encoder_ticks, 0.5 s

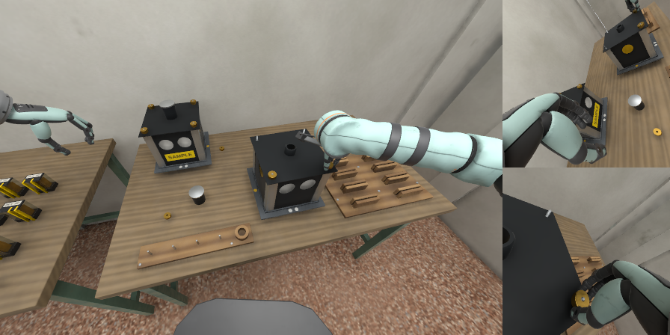R joints 78 59 -70 112 97 -126 155, 512 -220 995, 1 0 -100, 72 -69 1, 18, tips 11 23 104, 18 54 105, 3 53 105. L joints 64 111 -56 104 143 -64 -11, 438 423 1120, 0 0 -100, -82 57 0, 36, tips 13 -15 105, 18 -63 106, 3 -64 105. Torso joints 268. Base. Head 2 42. Camera 128 4 1395, 67 2 -74, 3 -100 0
2939,2715,1256,3318,3153,613,3814,18,11,23,104,18,54,105,3,53,105,2774,3317,1414,3231,3678,1322,1927,36,13,-15,105,18,-63,106,3,-64,105,268,0,0,2048,2069,2524

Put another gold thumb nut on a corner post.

2947,2716,1256,3318,3164,609,3815,25,11,19,104,18,58,105,3,56,105,2675,3261,1356,3333,3460,1557,1965,37,13,-14,105,18,-64,106,3,-64,105,268,0,0,2048,2071,2523
